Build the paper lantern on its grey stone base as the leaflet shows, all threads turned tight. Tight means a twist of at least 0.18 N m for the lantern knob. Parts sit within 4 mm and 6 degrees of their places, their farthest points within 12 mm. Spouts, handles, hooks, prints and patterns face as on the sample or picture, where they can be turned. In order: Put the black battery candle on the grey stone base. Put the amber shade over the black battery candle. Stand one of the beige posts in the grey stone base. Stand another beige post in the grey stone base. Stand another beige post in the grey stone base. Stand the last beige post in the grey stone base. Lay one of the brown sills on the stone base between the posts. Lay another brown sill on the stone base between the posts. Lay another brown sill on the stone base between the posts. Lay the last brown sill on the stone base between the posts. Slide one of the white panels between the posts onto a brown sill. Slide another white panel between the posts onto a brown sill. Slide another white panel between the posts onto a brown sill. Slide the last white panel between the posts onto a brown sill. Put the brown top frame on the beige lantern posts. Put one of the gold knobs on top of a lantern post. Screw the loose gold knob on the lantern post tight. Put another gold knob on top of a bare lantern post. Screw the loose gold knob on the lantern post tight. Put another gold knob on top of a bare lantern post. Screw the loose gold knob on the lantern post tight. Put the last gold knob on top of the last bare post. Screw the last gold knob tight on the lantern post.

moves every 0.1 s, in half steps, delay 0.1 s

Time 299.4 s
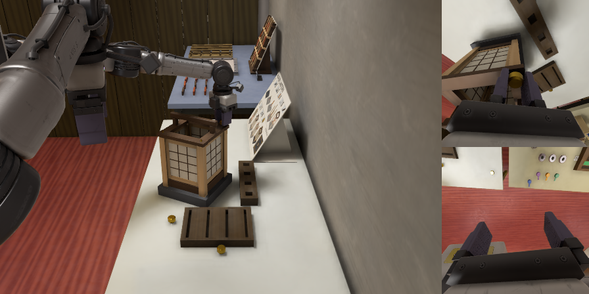C527 R451574403500600500524500403094e446552325 L502654594501600500564500423026e423592577

hold
hold
hold
L499510499
L497516500499500501500
L496518499500514500500
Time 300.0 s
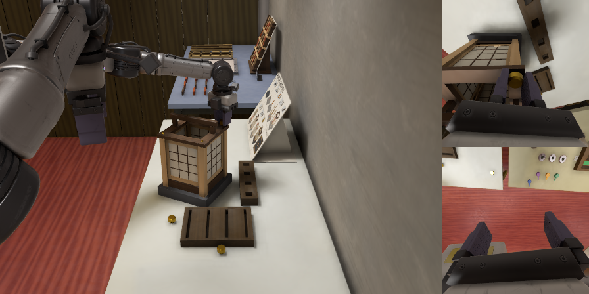C527 R451574403500600500524500403094e446552325 L501654594500600500579500438026e423592577

L497518497500530500500
L496518496500526500500
hold
hold
L496510499500506500517
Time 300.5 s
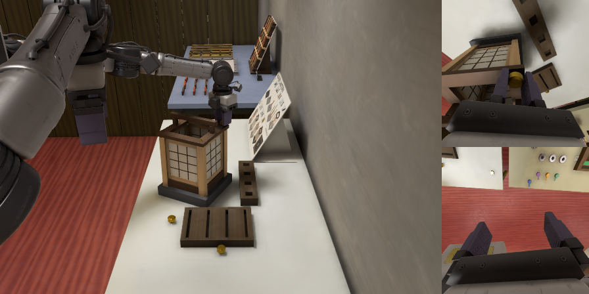C527 R451574403500600500524500403094e446552325 L502654594501600500571500429026e423592577

L496504499
L497502497
hold
hold
L500498500
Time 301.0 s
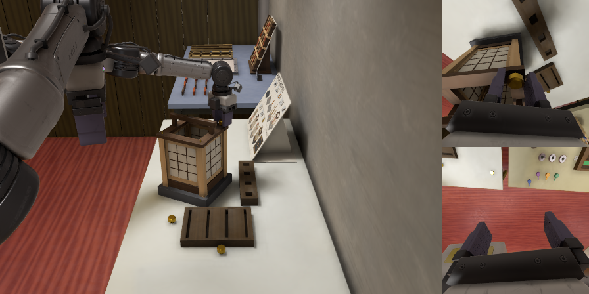C527 R451574403500600500524500403094e446552325 L501655593501600500569500428040e422593578

L500482500
L499462499
L492440491500502500500
L482432478500506500500
L468444455499512501500e461470535
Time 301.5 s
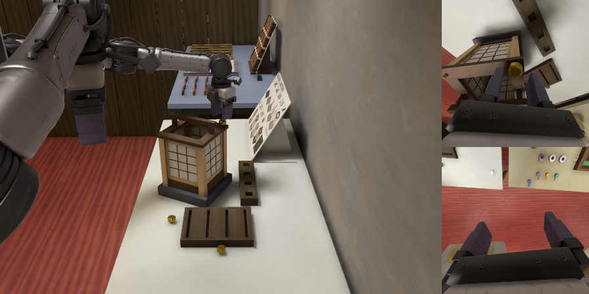C527 R451574403500600500524500403094e446552325 L500646592501600500568500427043e420590580

L454466435499516501500e451476537
L438490413499520501500
L428506401500524500500
L423524394499524501500
L425540395499524501500
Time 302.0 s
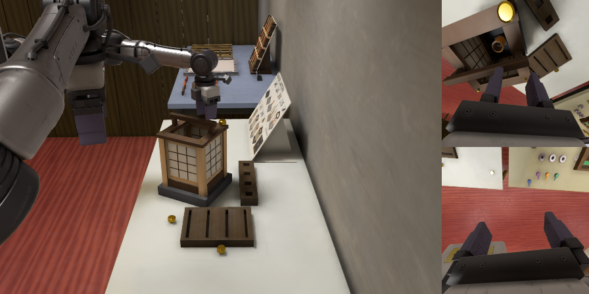C527 R451574403500600500524500403094e446552325 L486640572501600501555500416043e408585589

L428556401499524501500
L431568403499524501500
L437580411499522501500
L442588418499520501500
L446596425499518501500e506540487
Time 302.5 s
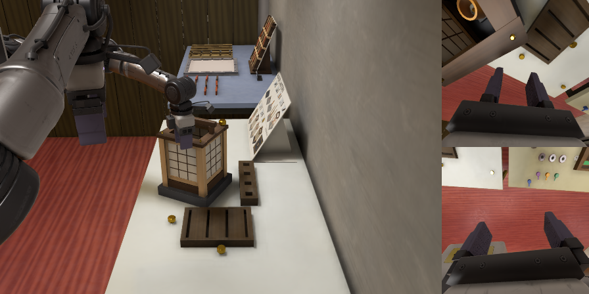C527 R451574403500600500524500403094e446552325 L468657548500600500537500407043e401591591

L451604432500516500500e512546481
L463614445500512500500e516552476
L471620461500508500500
L483620480
L494614492499502499500
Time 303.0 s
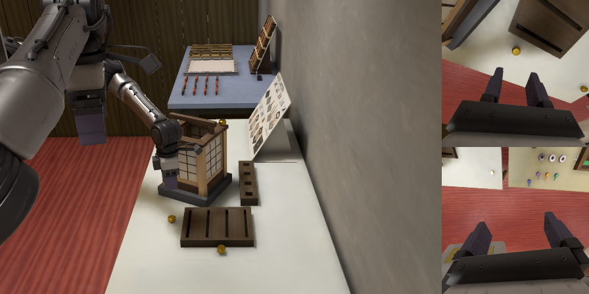C527 R451574403500600500524500403094e446552325 L458685534499600500526501403043e404604586

L499598499
L500578500
L501552501500500500500
L501532501
L501516501
